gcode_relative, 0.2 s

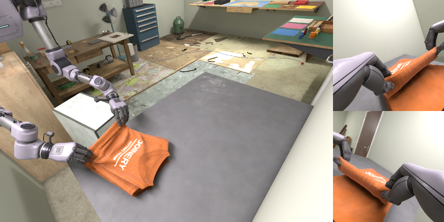R 539 -103 121, 38 42 -83, 83 25 50, 3, tips 19 33 125, 21 53 126, 5 51 126, -11 47 122, -28 48 110. L 539 109 121, 38 -42 -83, -83 25 -50, 5, tips 13 -31 125, 21 -52 126, 5 -52 128, -11 -49 122, -28 -48 109. Base. Camera 1097 -293 696, -42 65 -64, 88 47 -10

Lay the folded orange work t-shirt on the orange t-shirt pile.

T1 G91 G1 X-8.2 Y0.4 Z-9.8 A0.3 B-1.7 C-0.1 S0.0
T2 G91 G1 X-8.2 Y-0.7 Z-9.8 A-0.4 B-1.4 C-0.1 S0.0
